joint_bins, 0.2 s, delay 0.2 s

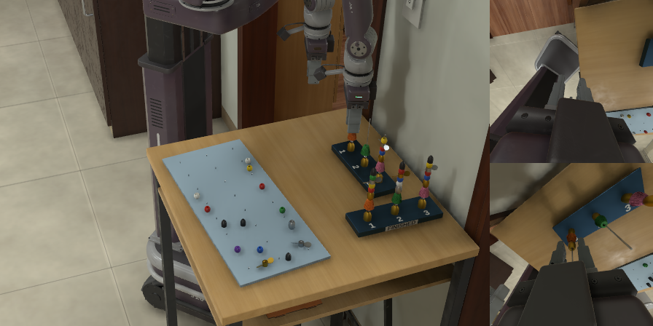R joints -10 49 32 88 0 11 -16, 424 -123 894, 1 0 -100, 45 -90 0, 26. L joints -40 22 65 92 5 1 64, 256 24 907, -1 0 -100, 48 -88 -1, 26. Torso joints 857. Camera 889 -1619 1937, -36 71 -60, 89 46 1

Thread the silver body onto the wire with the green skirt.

128 108 125 142 128 138 128 70 128 128 128 128 128 128 128 72 128
